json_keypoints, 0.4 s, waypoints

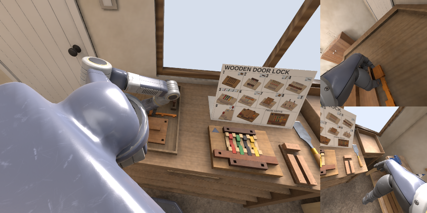R 530 -239 330, 0 0 -100, 100 0 0, 96, tips 15 -12 123, 21 106 124, 4 106 125, -13 107 122, -28 104 102. L 305 489 26, -2 2 -100, 71 -71 -3, 22, tips 15 -21 124, 15 -73 125, 6 -44 67, -10 -40 59, -21 -40 54. Base. Head 54 49. Camera 79 63 644, 38 52 -76, 81 -59 0
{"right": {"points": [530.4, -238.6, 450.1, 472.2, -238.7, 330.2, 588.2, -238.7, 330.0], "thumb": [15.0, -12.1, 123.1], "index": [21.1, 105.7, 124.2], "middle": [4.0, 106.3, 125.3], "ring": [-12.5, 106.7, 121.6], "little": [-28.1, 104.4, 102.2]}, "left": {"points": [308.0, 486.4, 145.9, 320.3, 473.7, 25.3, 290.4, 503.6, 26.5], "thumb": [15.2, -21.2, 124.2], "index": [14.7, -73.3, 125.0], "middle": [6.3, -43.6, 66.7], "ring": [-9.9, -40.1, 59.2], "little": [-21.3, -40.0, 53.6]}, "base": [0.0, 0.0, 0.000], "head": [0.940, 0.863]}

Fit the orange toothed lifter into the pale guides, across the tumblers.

{"right": {"points": [530.1, -238.5, 450.2, 472.0, -238.5, 330.3, 588.0, -238.5, 330.2], "thumb": [14.9, -12.0, 123.1]}, "left": {"points": [323.0, 474.8, 197.8, 329.2, 466.5, 77.5, 312.0, 488.1, 78.3], "thumb": [16.0, -32.5, 122.3], "index": [16.1, -63.3, 123.3], "middle": [6.4, -43.6, 64.0], "ring": [-9.9, -41.1, 57.2], "little": [-21.4, -41.1, 51.4]}, "base": [-0.1, 0.1, 0.000], "head": [0.937, 0.863]}
